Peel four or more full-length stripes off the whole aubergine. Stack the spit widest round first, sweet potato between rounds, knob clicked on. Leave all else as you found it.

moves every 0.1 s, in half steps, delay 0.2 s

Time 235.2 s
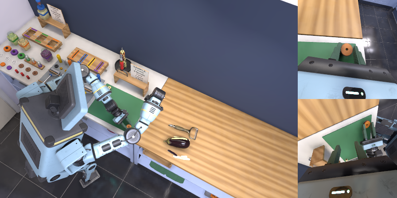C561 R513860432463593505446483418044e493832368 L486891407560564452438499422036e401829484

L467442582500488500500e440452553
L463448591500486500500e431460555
L464448593500484500500e429460548
L466446594500484500500e426460544
L464450593499482502500e422466538
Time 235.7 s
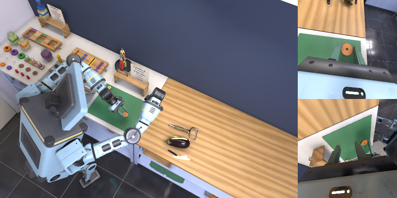C561 R512860433463593505446483417044e493831368 L478875429566564460448500415036e385815497

L465448592499482502500e423464532
L465448592500484500500e423470528
L464444593501484498500e420474524
L461452594500482500500e421482521
L464448593500482500500
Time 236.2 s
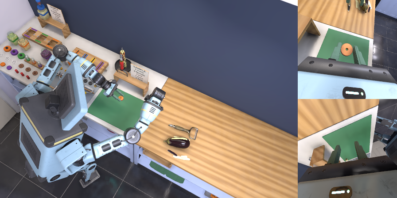C561 R513860432463593505446483418044e493832368 L469860455571564471462499407036e363807507

L464448593499482502500
L466448594499482502500
L466448594502484501500
L464448593502484501500e439498504
L463450595500482500500e445496500
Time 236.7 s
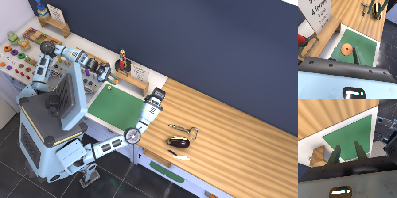C561 R513860432463593505446483418044e493832368 L459846481575564483478499402036e343806511

L468452599500482500500e456502501
L475456603500482500500e470502500
L489464606500482500500
L501474609500482500500
L515488611502484501500
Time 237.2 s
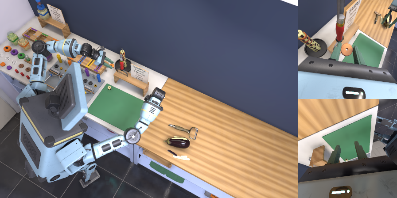C561 R512860432463593505446483418044e493832368 L453833509577564495495499400036e333806511

L527500610502486501500
L540508604501490498500
L548516601501494498500
L547518592
L542516579502498501500
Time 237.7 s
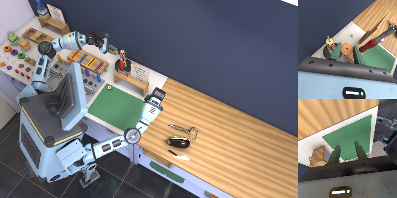C561 R513860432463593505446483418044e493832368 L462834541577564503505499400036e346810512

L533510555
L521506533
L509504515
L503502503
hold
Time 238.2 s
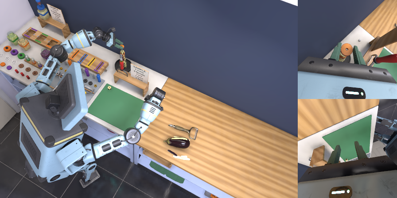C561 R513860432463593505446483418044e493832368 L469836552576564504506499400036e362814509

hold
L500506500
L499514502
L501522503
L502524501
L502534501e497508503
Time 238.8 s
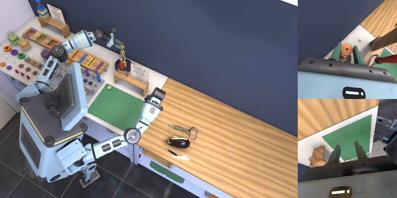C561 R512860432463593505446483418044e493832368 L469838552577564504506500400036e361816510

L502552501e497514503
L501566503e498520504
L499572502
L499564502
L499554502
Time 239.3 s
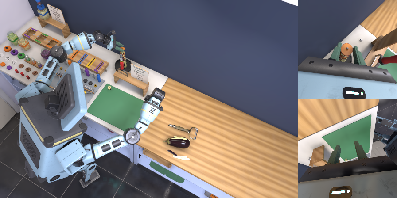C561 R512860432463593505446483418044e493831368 L469845552578562505506500400036e359818511

L500540500
hold
hold
hold
L500512500
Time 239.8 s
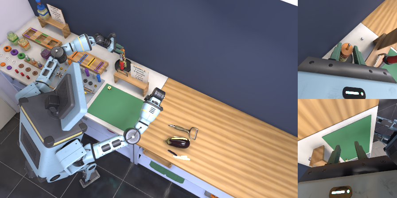C561 R512860432463593505446483418044e493832368 L469849552578562505506500400036e359820511

L498500499498500506510
L498498499
hold
hold
L500498500
